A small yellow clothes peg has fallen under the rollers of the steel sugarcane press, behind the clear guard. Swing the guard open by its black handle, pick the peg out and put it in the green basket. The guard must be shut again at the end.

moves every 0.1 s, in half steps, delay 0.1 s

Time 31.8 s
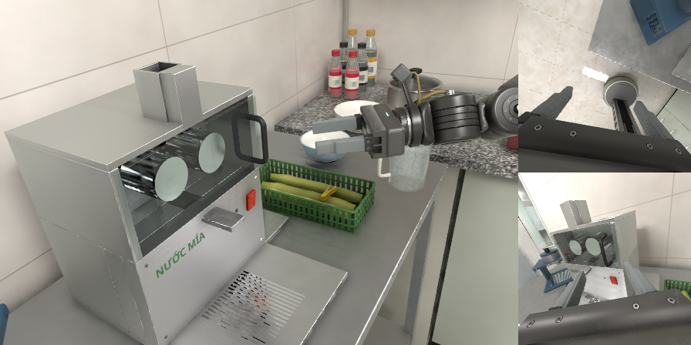C530 R515570404400509503503500600070e639535413 L457531226500600500541500591110e486451172

hold
hold
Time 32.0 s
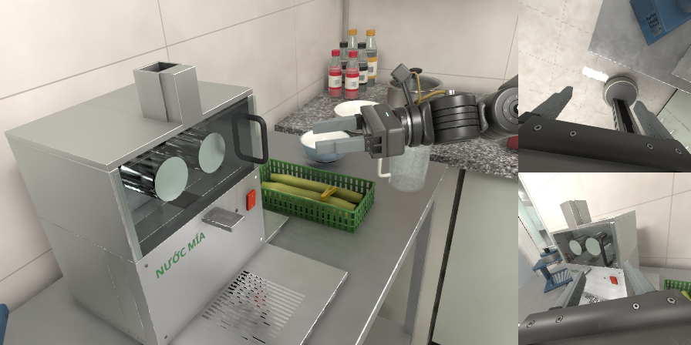C530 R515570404400509503503500600070e639535413 L457531226500600500541500591110e486451172

hold
hold
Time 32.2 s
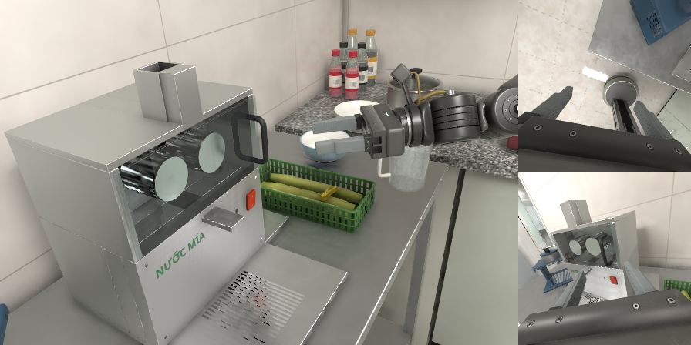C530 R515570404400509503503500600070e639535413 L457531226500600500541500591110e486451172

done
